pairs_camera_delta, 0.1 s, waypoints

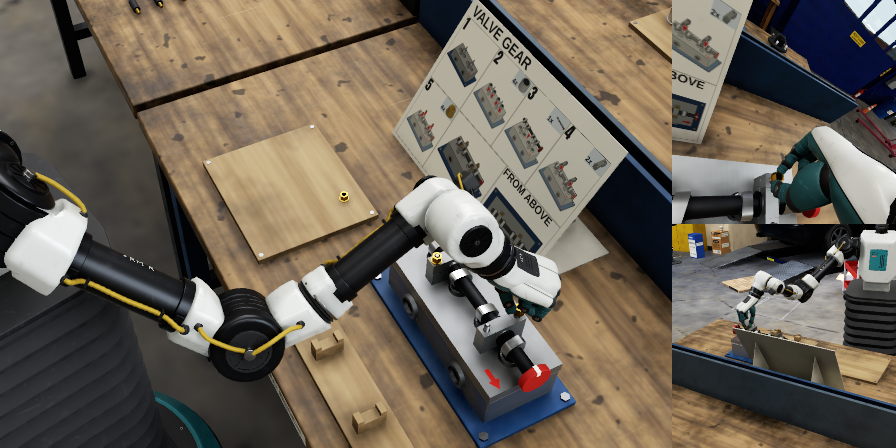R 261 117 1273, 0 64 77, 100 -1 1, 2, tips 16 35 124, 16 58 126, 7 45 63, -11 43 56, -22 42 51. Base. Camera 1197, 0 -64 -76

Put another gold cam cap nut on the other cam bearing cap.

position x=-1 y=+4 z=+4 grip=-2 thumb thumb_x=+1 thumb_y=+12 thumb_z=-4 index index_x=+2 index_y=-12 index_z=-5 ring ring_x=+0 ring_y=+0 ring_z=+0 little little_x=+1 little_y=-1 little_z=+2
